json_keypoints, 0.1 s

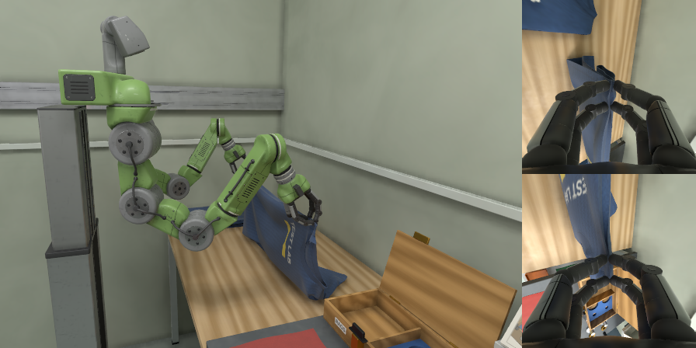R 558 -300 293, 53 0 -85, 85 2 53, 0, tips 18 -9 145, 18 7 144, -18 8 145, -18 -7 144. L 547 308 293, 53 1 -85, 85 2 53, 2, tips 18 12 146, 18 -6 143, -18 -7 144, -18 10 145. Base. Camera 84 -1196 650, 32 92 -22, 94 -33 2
{"right": {"points": [493.7, -300.0, 394.8, 549.2, -300.4, 287.9, 566.3, -300.0, 298.7], "thumb": [18.3, -8.7, 144.8], "index": [18.4, 7.4, 144.5], "middle": [-18.4, 8.2, 144.9], "ring": [-18.4, -6.8, 143.9]}, "left": {"points": [483.5, 307.1, 394.8, 556.4, 308.0, 298.8, 537.5, 307.5, 287.1], "thumb": [17.9, 12.0, 146.0], "index": [18.4, -6.2, 143.3], "middle": [-18.4, -7.4, 143.9], "ring": [-18.4, 9.8, 145.2]}, "base": [0.0, 0.0, 0.000]}

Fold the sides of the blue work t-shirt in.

{"right": {"points": [493.6, -300.1, 394.9, 549.2, -300.4, 288.1, 566.2, -300.0, 298.8], "thumb": [18.3, 12.3, 133.0], "index": [18.4, -22.0, 125.9], "middle": [-18.4, -22.2, 125.5], "ring": [-18.4, 21.9, 125.3]}, "left": {"points": [483.7, 307.3, 394.9, 555.5, 308.2, 298.3, 538.5, 307.8, 287.7], "thumb": [18.5, -11.1, 132.7], "index": [18.4, 21.4, 126.5], "middle": [-18.4, 21.8, 125.7], "ring": [-18.4, -21.8, 125.2]}, "base": [0.1, -0.1, 0.000]}
